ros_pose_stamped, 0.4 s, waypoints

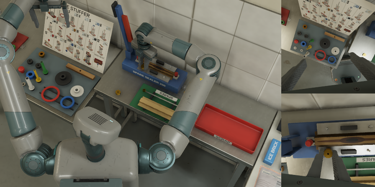R 656 -176 905, 2 3 -100, -66 -75 -4, 24. L 681 231 1192, 0 0 -100, 0 -100 0, 128. Base. Camera -488 -181 2447, 53 1 -85, 0 -100 -2
right_pose: {position: {x: 0.6561, y: -0.1760, z: 0.9047}, orientation: {x: -0.935, y: 0.354, z: -0.005, w: 0.018}}
right_gripper: {position: 0.0242}
left_pose: {position: {x: 0.6811, y: 0.2310, z: 1.1922}, orientation: {x: -1.000, y: -0.001, z: 0.001, w: 0.001}}
left_gripper: {position: 0.1280}
base: {forward: 0.0000, left: 0.0000, turn_left: 0.000}

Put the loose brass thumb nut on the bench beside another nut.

right_pose: {position: {x: 0.6566, y: -0.1757, z: 0.9086}, orientation: {x: -0.985, y: -0.173, z: 0.000, w: 0.002}}
right_gripper: {position: 0.0153}
left_pose: {position: {x: 0.6813, y: 0.2307, z: 1.1922}, orientation: {x: -1.000, y: -0.001, z: 0.001, w: 0.001}}
base: {forward: -0.0001, left: -0.0001, turn_left: 0.000}
